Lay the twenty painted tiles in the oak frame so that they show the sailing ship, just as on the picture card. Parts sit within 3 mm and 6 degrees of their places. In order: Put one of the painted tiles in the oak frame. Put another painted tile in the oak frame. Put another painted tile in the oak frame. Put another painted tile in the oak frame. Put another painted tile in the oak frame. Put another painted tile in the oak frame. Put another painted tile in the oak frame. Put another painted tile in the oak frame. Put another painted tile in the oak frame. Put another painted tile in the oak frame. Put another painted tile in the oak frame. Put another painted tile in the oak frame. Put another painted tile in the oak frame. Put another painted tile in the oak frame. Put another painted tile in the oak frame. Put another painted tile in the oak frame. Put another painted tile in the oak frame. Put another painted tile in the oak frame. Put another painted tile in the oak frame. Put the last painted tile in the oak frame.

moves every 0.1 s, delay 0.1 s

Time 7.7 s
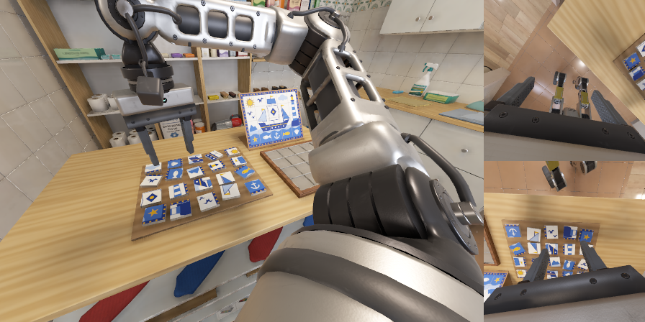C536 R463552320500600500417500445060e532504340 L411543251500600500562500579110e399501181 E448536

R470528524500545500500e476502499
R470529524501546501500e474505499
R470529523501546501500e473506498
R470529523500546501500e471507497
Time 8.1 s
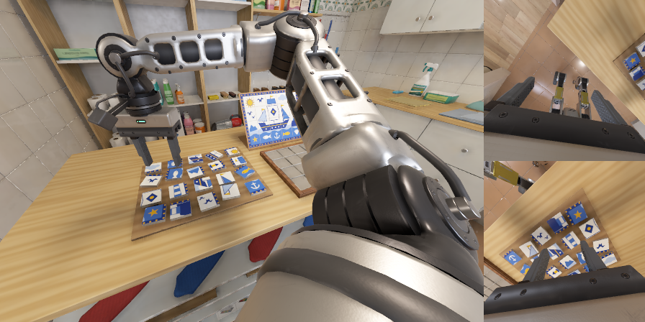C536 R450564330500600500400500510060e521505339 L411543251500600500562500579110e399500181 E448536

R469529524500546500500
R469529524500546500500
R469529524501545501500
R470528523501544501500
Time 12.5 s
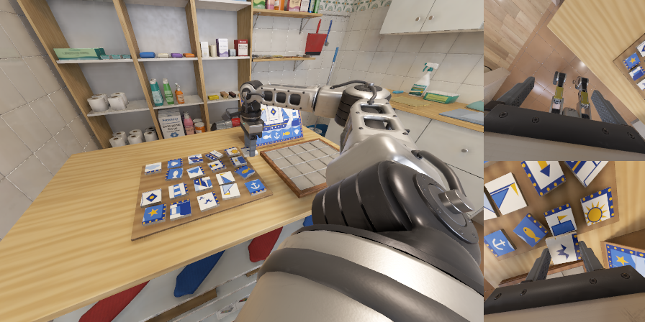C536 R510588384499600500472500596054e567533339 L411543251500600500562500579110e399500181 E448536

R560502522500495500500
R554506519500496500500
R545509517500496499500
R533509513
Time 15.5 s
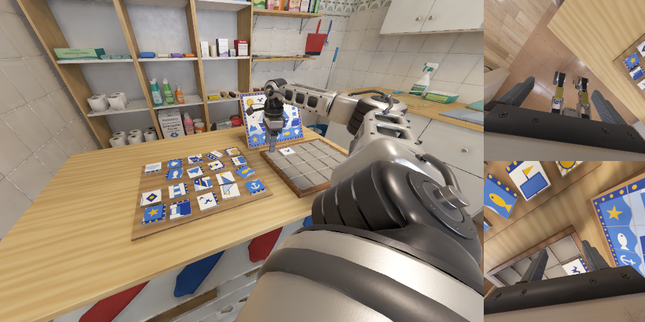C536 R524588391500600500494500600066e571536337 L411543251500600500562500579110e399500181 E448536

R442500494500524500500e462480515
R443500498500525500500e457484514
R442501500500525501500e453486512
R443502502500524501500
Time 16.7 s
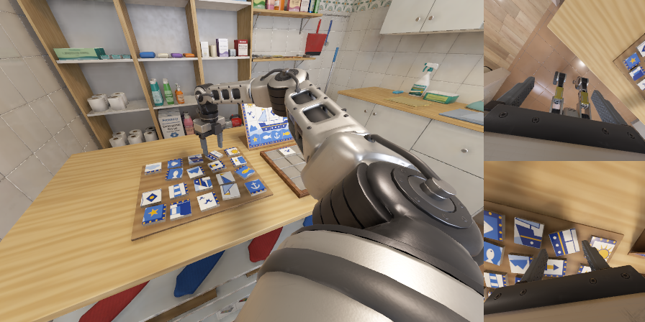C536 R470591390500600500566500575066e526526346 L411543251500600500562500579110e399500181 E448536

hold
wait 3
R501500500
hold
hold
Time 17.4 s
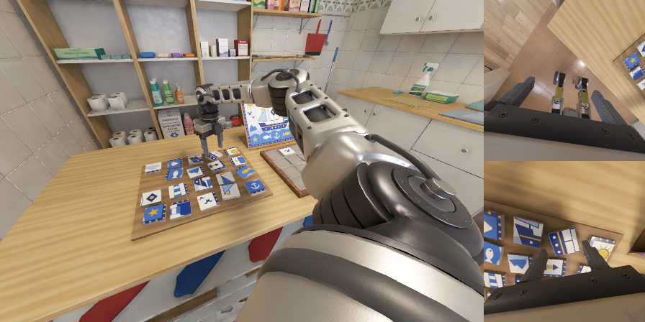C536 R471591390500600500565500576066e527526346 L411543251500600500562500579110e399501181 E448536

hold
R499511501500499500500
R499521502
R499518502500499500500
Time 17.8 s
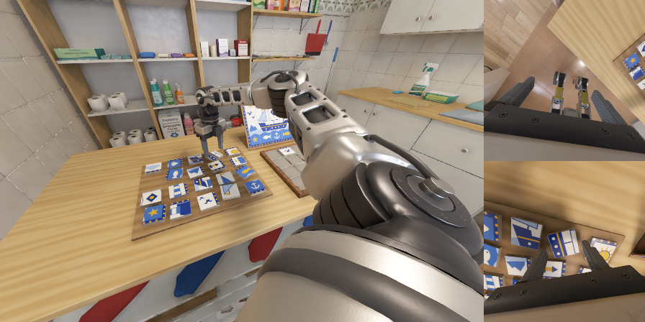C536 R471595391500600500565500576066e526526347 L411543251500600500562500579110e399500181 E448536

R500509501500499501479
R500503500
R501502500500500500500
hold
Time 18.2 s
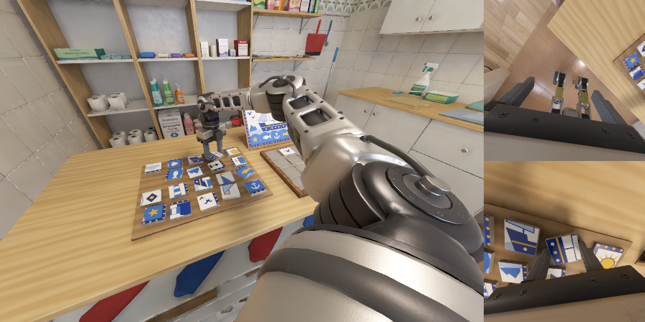C536 R470598391500600500564500577054e526529347 L411543251500600500562500579110e399501181 E448536

R501501500
R501496500
R502491499
R508486498500498500500
R517484497500494500500
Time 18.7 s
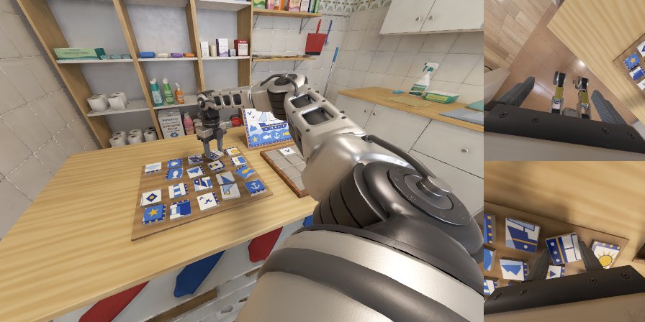C536 R471596391500600500564500577054e526528347 L411543251500600500562500579110e399501181 E448536

R531483496500490500500
R543484494500487500500
R554489491499484500500
R561494490499481500500
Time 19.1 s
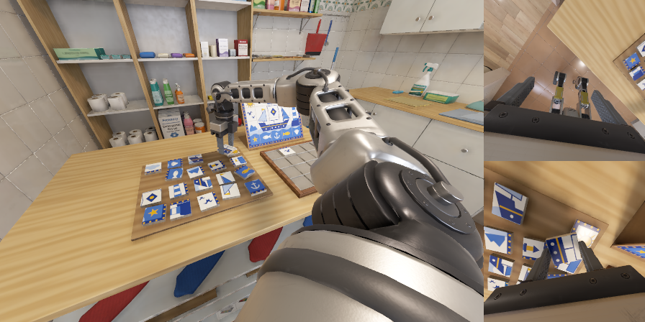C536 R487589389500600500550500587054e541526346 L411543251500600500562500579110e399501181 E448536

R565497490500480500500
R566498490500480499500
R565500489500480499500
R565500490499480499500
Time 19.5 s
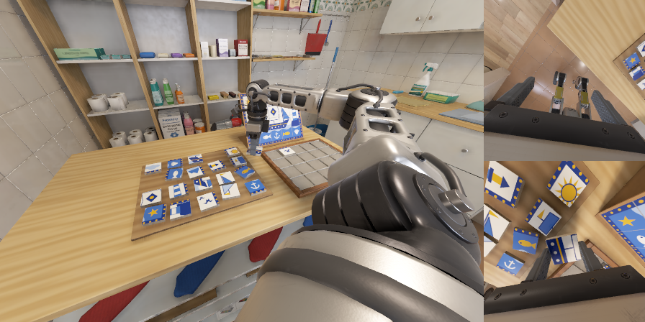C536 R515588384500600500522500598054e568533338 L411543251500600500562500579110e399501181 E448536

R566500490499480499500
R566500490500480500500
R566501490500480500500
R565503490499480499500e525513467
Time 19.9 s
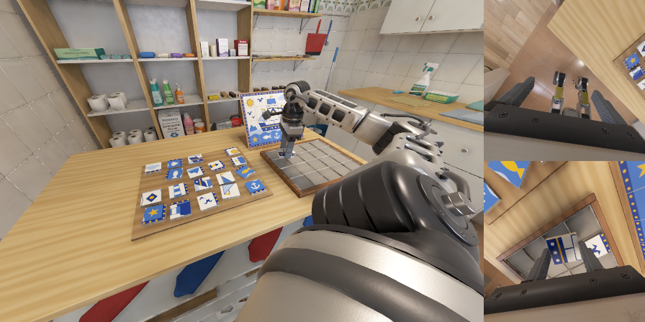C536 R544588379499600500491499600054e585546324 L411543251500600500562500579110e399501181 E448536

R558507491499483499500e522500470
R548509493500486499500e518493475
R535507496500489499500
R523505497500493499500
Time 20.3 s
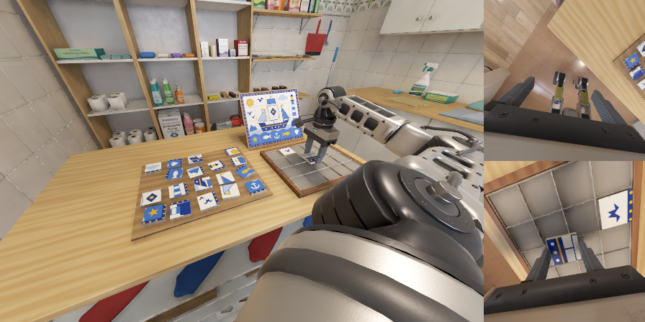C536 R568591376500600500467500594054e595548311 L411543251500600500562500579110e399500181 E448536

R512503499500496500500
R504501500500499500500
hold
hold
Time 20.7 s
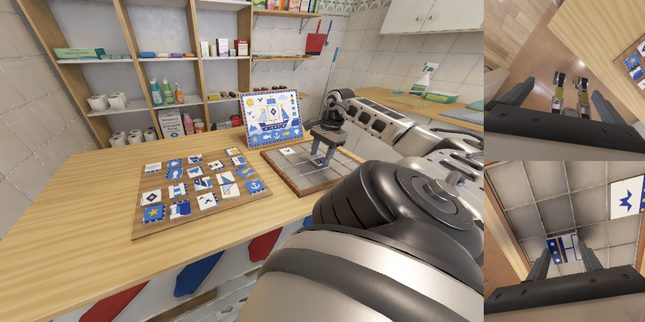C536 R573592375500600500462500593054e597548308 L411543251500600500562500579110e399500181 E448536

hold
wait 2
R500505500
R500509500
R501509500
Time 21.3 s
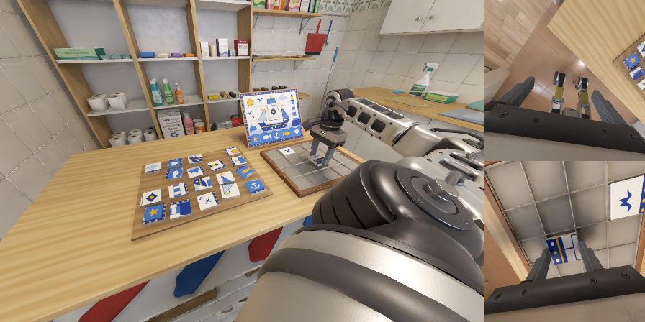C536 R572593375500600500462500593054e597548308 L411543251500600500562500579110e399500181 E448536

R500507500
R500505500
R500503499500499500512
R500502500
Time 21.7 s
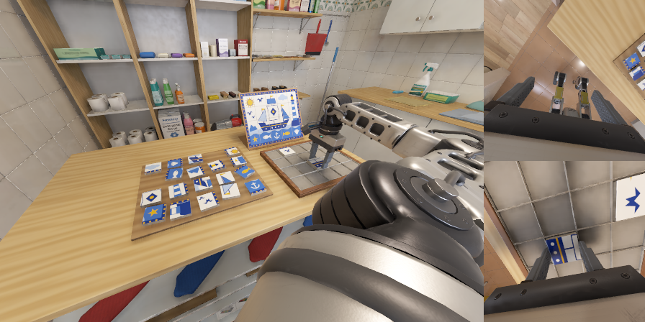C536 R572596375500600500462500593054e597548308 L411543251500600500562500579110e399500181 E448536

R500500500
R500495500
R498489500
R491486501e497501505
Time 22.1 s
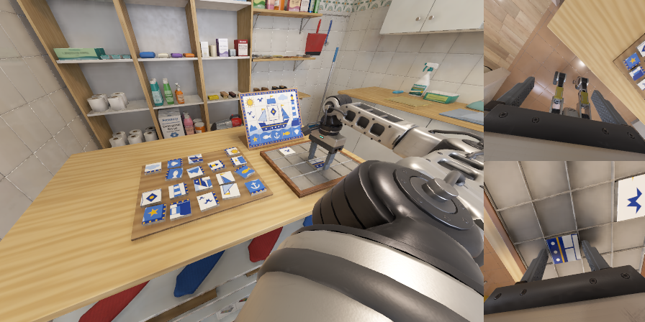C536 R573596375500600500462500592066e597548308 L411543251500600500562500579110e399500181 E448536

R482485502
R469486502500501500500
R456488503
R444493504
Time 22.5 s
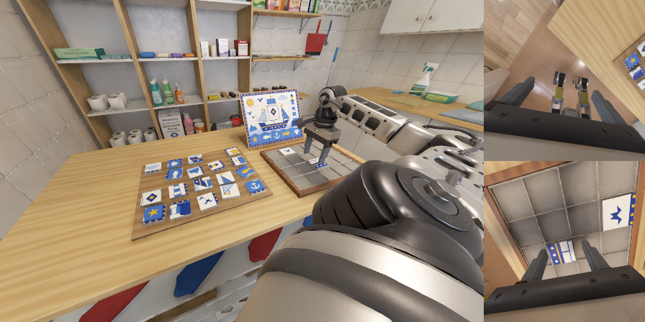C536 R564589376500600500462500593066e595547312 L411543251500600500562500579110e399500181 E448536

R436498505
R433500505500501500500
R432500505
R432500505
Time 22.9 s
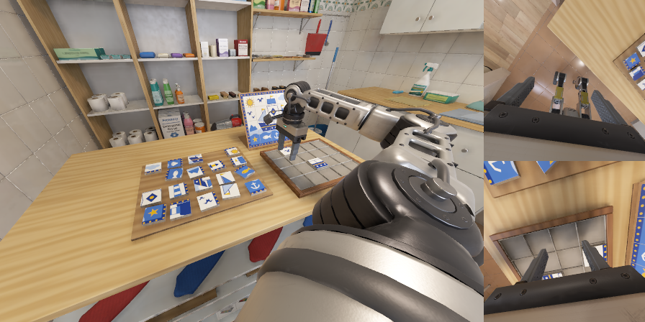C536 R537588378500600500463500593066e585541325 L411543251500600500562500579110e399500181 E448536

R433500505500501501500
R433500505e453485527
R433500505e449484525
R433499505e445485521
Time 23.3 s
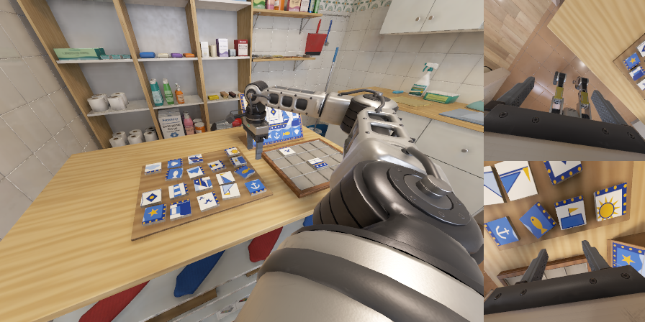C536 R507588380500600499464501593066e566535339 L411543251500600500562500579110e399500181 E448536

R432500505500501500500
R432503505
R434507504
R442510504501500501500
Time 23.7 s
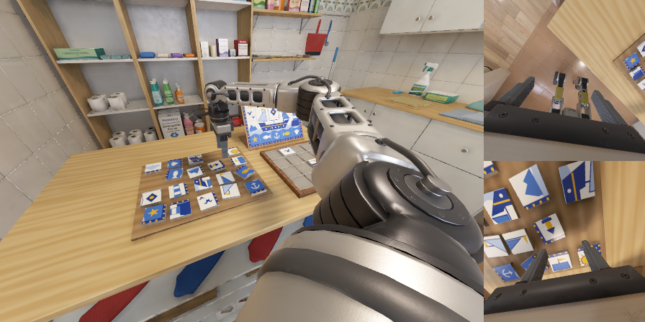C536 R477588382501600499465501594066e539530347 L411543251500600500562500579110e399500181 E448536

R451511504
R464509503
R476506502
R489503501
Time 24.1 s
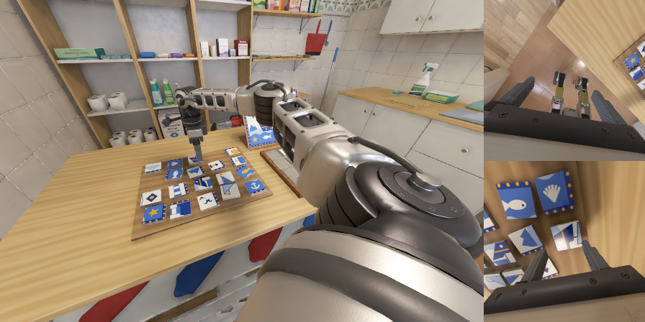C536 R455592383500600500465500594066e516532345 L411543251500600500562500579110e399500181 E448536

R497500501
hold
hold
hold
R501509501
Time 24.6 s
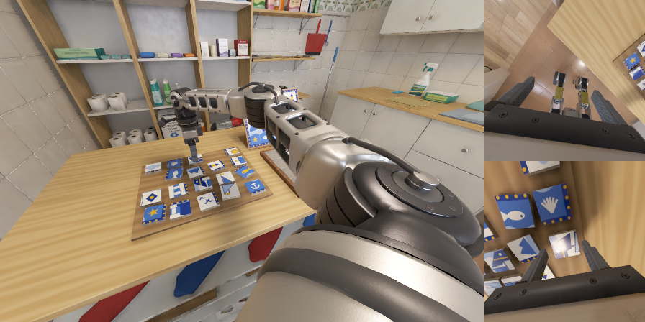C536 R452593384500600500465500594066e513533345 L411543251500600500562500579110e399500181 E448536

R501516503
R501514502
R500507501500500500479
R500503500
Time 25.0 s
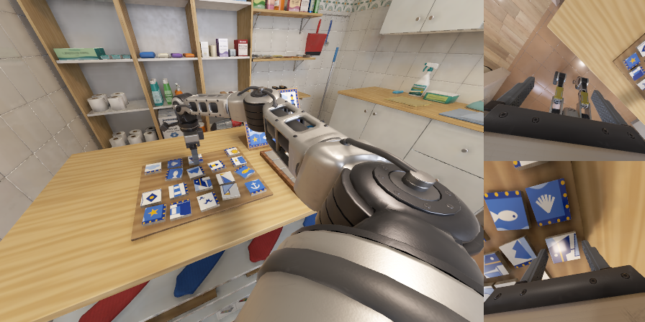C536 R452598384500600500465500594066e512535345 L411543251500600500562500579110e399500181 E448536

hold
hold
R500500499
R500495499
R501490500
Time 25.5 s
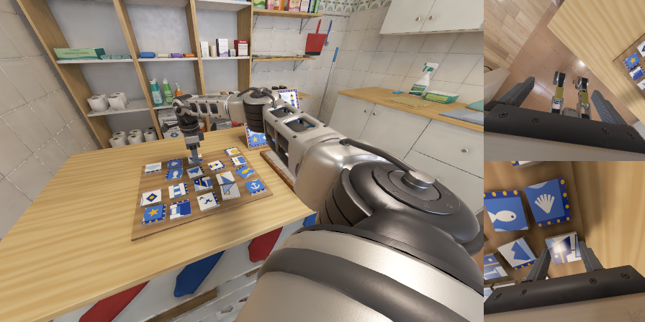C536 R452598384500600500465500594054e512535345 L411543251500600500562500579110e399501181 E448536

R508486500
R517484498
R528483496
R539485494
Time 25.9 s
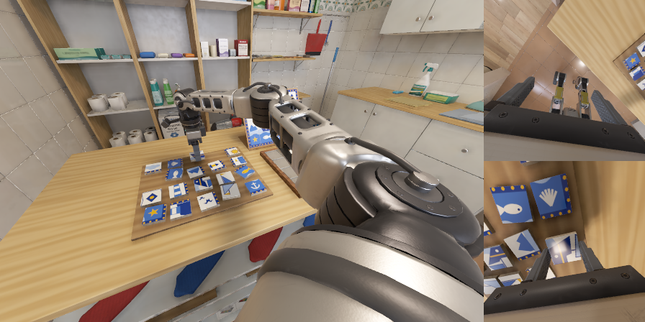C536 R456593384500600500465500594054e517532346 L411543251500600500562500579110e399500181 E448536

R550489493
R557493492499499500500e558497498
R559497491e560500492
R559499491
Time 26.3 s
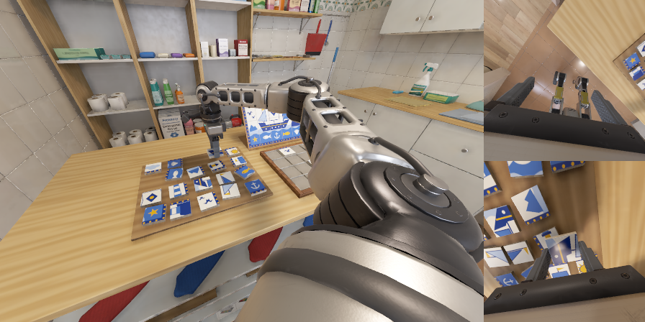C536 R477588381500600500465499594054e541530347 L411543251500600500562500579110e399501181 E448536

R560500491
R560500491500499499500
R560500492
R559500492
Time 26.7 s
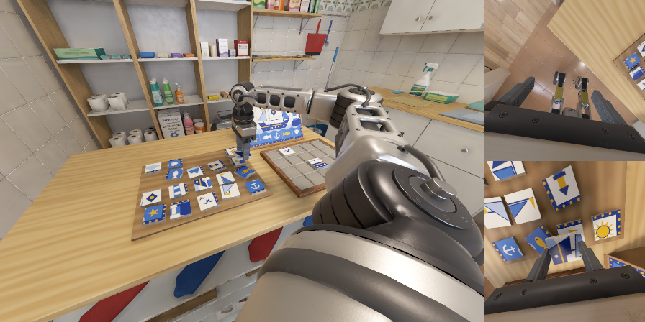C536 R503588377500600500464500593054e565534339 L411543251500600500562500579110e399501181 E448536

R560500492
R560500491499499500500
R560502491e533520465
R558504492
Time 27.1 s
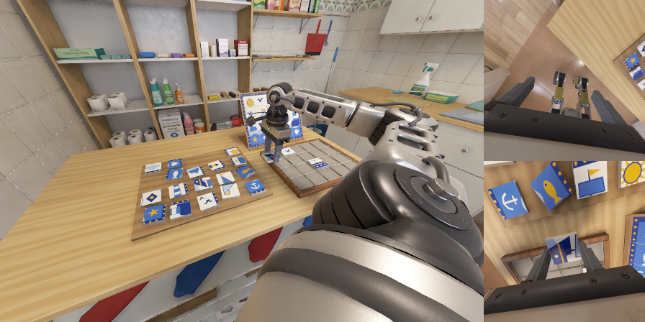C536 R530588373499600500463500593054e584541326 L411543251500600500562500579110e399501181 E448536

R551507493
R543509494
R531508495500499499500
R521505497
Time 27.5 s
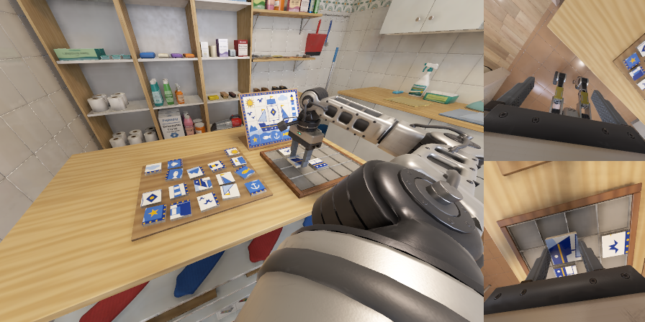C536 R553591370499600500463500593054e595548312 L411543251500600500562500579110e399501181 E448536

R510502499
hold
R500500500
hold
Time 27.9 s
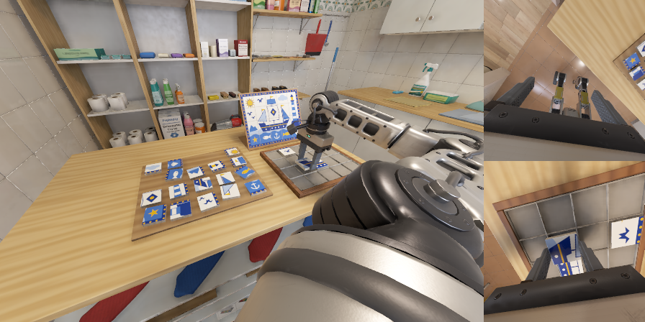C536 R559592369500600500462500592054e597548309 L411543251500600500562500579110e399501181 E448536

hold
R500505501
R501510502500501500500e500504499
R501510501
R500507501
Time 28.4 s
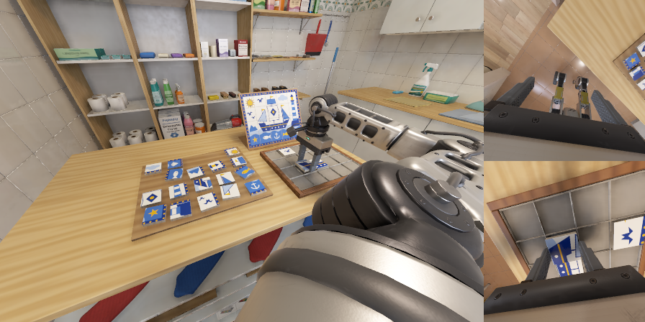C536 R559595369500600500463500593054e596549309 L411543251500600500562500579110e399501181 E448536

R500504500
R500503500500500500512
hold
hold
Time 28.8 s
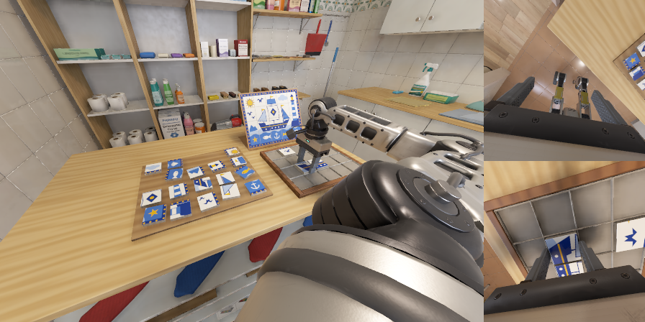C536 R559597370500600500463500593066e597549309 L411543251500600500562500579110e399501181 E448536

hold
R500499500
R500495500
R498490499500499500495
R492486496500495500500
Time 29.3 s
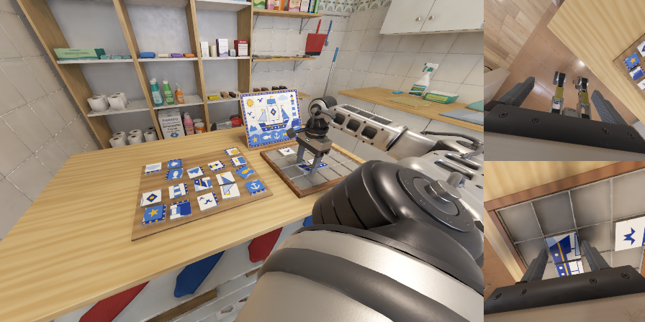C536 R559595370500600500463500593066e596549309 L411543251500600500562500579110e399501181 E448536

R483485493500490500500
R471486488500483500500
R459488483500476500500
R448493479500469500500
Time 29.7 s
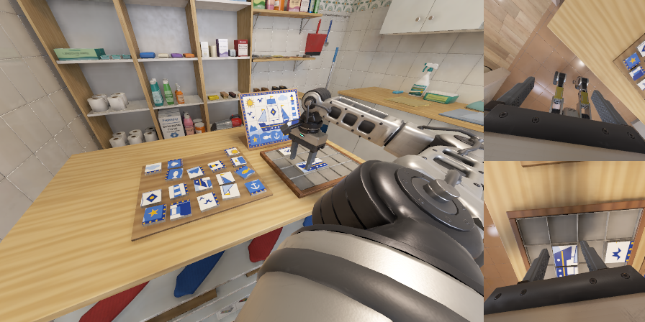C536 R549589365500600500445500583061e595547311 L411543251500600500562500579110e399501181 E448536

R441498476500465500500
R438500474500464500500
R438501474500463501500
R438504474499463501500
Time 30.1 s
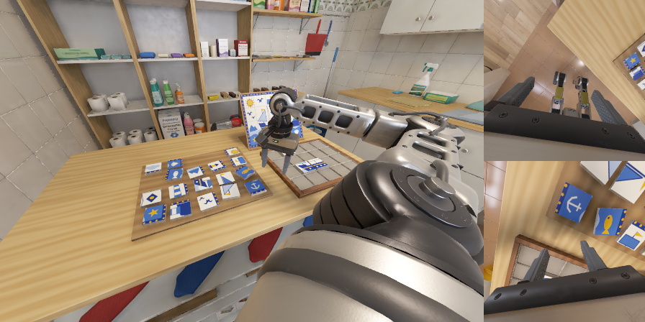C536 R523588355501600501410500543061e589543321 L411543251500600500562500579110e399501181 E448536

R439507474499464500500
R446509477500468500500
R455510481500473501500
R467509487500480501500
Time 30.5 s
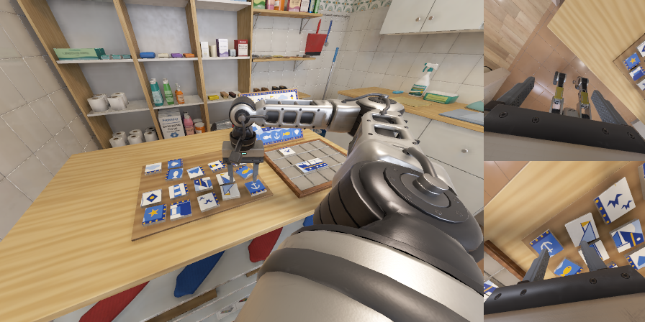C536 R498591344501600500400501492061e572537336 L411543251500600500562500579110e399501181 E448536

R478506492500487501500
R489503496500494501500
hold
hold
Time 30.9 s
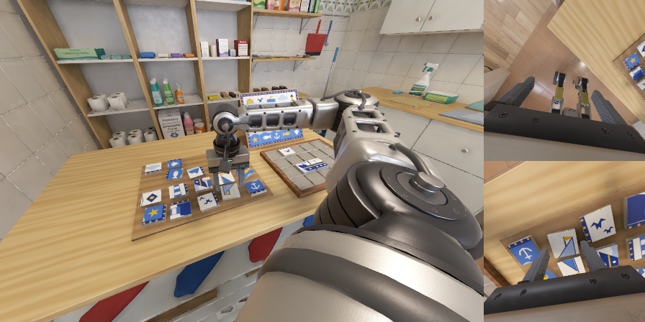C536 R490594340500600500403500475061e562536341 L411543251500600500562500579110e399501181 E448536

hold
R499499500
hold
R500500500
hold
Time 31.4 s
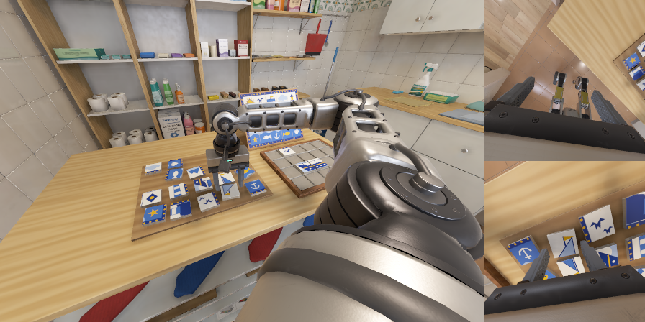C536 R490593340500600500403500476061e562536341 L411543251500600500562500579110e399501181 E448536

hold
R500501499
R500503499
R500509499
R500513499
R500511500
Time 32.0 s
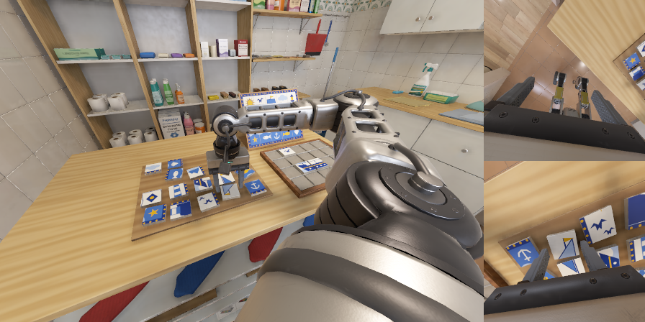C536 R490595340500600500403500476061e562536341 L411543251500600500562500579110e399501181 E448536

R500507500500500499484
R500503500
hold
hold
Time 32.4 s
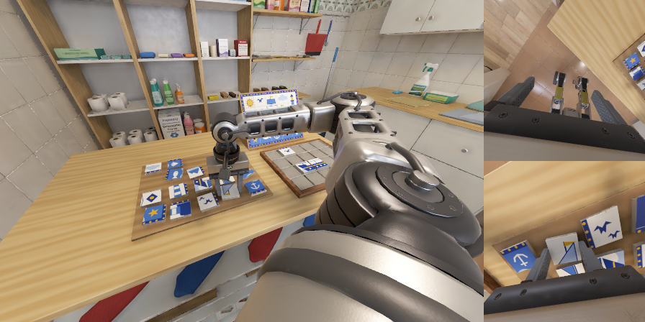C536 R490599340500600500403501476054e561537342 L411543251500600500562500579110e399501181 E448536

hold
R501495500
R501490501
R504486503500505501500
R508484506500512500500
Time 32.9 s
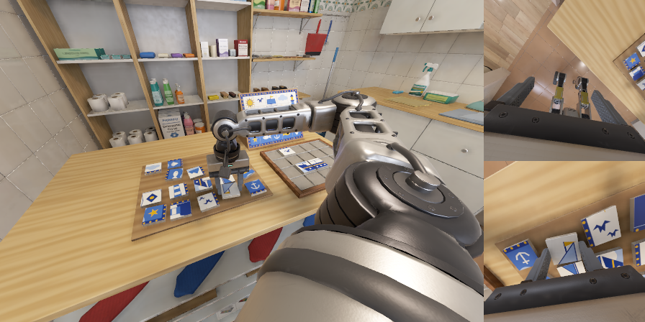C536 R490597340500600500403500476054e562536341 L411543251500600500562500579110e399501181 E448536

R515484510500520500500
R521485514500528500500
R526488518500536500500
R530493521500541500500
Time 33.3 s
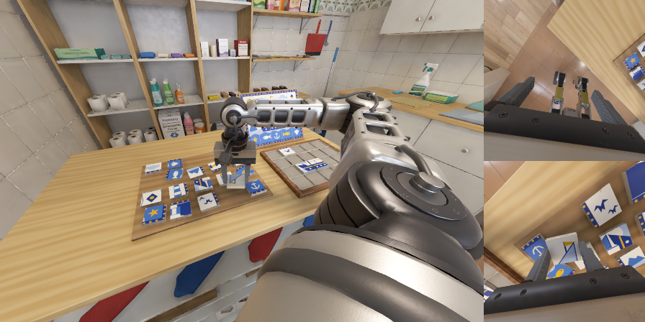C536 R496590344500600500400500505054e568536338 L411543251500600500562500579110e399501181 E448536

R531497522500542500500
R532500521500542500500
R532500521500543499500e518508485
R531500522500543499500e515509487 Le500503500
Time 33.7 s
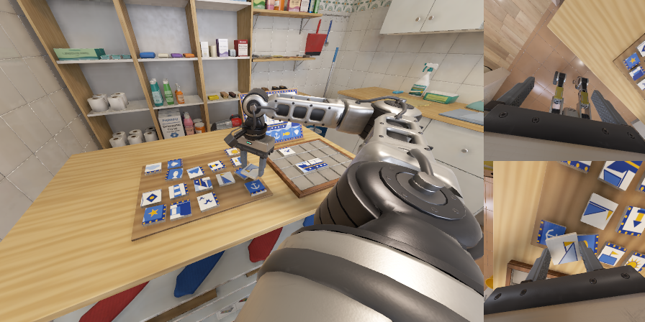C536 R510588354500600500423500564054e578538331 L411543251500600500562500579110e399501181 E448536

R531500522500543500500e514508486
R531500521500543500500
R531500521500543500500
R531500522501543499500
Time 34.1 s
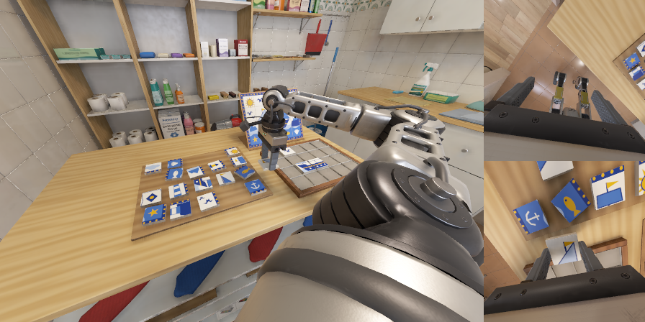C536 R524588363500600499480500598054e585541326 L411543251500600500562500579110e399501181 E448536

R532500522501543499500
R532500521500542500500e505503494
R531504521500542500500e503505496
R530507521500542500500
